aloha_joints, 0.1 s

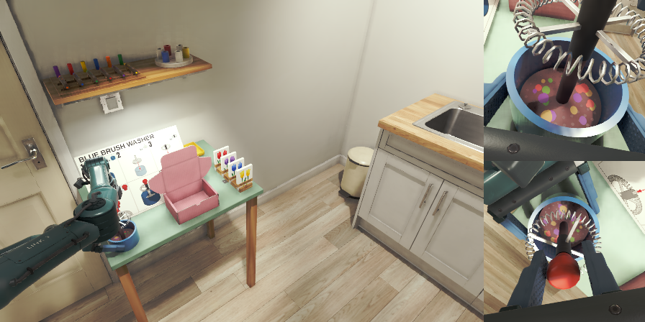R joints 80 -4 -95 59 -96 81 -69, 496 75 144, 0 1 -100, 72 69 0, 38. L joints -6 4 -14 97 -149 31 -32, 489 76 36, 77 -45 -45, -50 -86 0, 108. Torso joints 482. Base. Camera 169 -735 900, 65 49 -58, 59 -81 -1
[-0.102, 0.067, -0.249, 1.692, -2.609, 0.540, -0.556, 0.98, 1.393, -0.074, -1.663, 1.036, -1.678, 1.407, -1.204, 0.35, 0.482, 0.000, 0.000, 0.000]

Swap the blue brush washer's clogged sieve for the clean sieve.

[-0.102, 0.071, -0.251, 1.689, -2.599, 0.532, -0.557, 0.89, 1.386, -0.070, -1.651, 1.044, -1.695, 1.412, -0.651, 0.35, 0.482, 0.000, 0.000, 0.000]
